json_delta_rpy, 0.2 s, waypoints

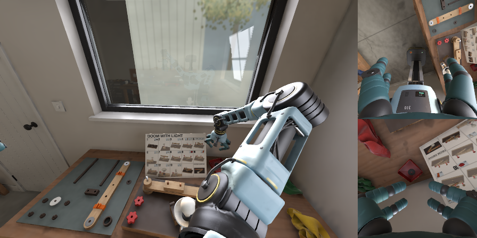R 154 -704 1050, 6 -23 -97, 100 1 6, 36, tips 18 -26 111, 19 26 111, -19 26 111, -19 -26 111. L 446 -22 1403, 0 0 -100, 0 -100 0, 112, tips 19 66 131, 19 -66 131, -19 -66 131, -19 66 131. Base. Camera 92 -86 1524, 41 -80 -44, -89 -46 0

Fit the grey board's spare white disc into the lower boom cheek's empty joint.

{"right": {"position": {"x": -0.7, "y": -0.7, "z": 0.0}, "rotation": {"roll": -0.2, "pitch": -0.2, "yaw": 0.1}, "thumb": {"thumb_x": 0.0, "thumb_y": -0.1, "thumb_z": 0.1}, "index": {"index_x": 0.0, "index_y": 0.5, "index_z": 0.5}, "middle": {"middle_x": 0.0, "middle_y": 0.5, "middle_z": 0.1}, "ring": {"ring_x": 0.0, "ring_y": -1.1, "ring_z": 0.7}}, "left": {"position": {"x": -0.4, "y": 1.0, "z": -0.8}, "rotation": {"roll": -0.1, "pitch": 0.0, "yaw": 0.0}}, "base": {"forward": 34.4, "left": 12.8, "turn_left": 1.1}}
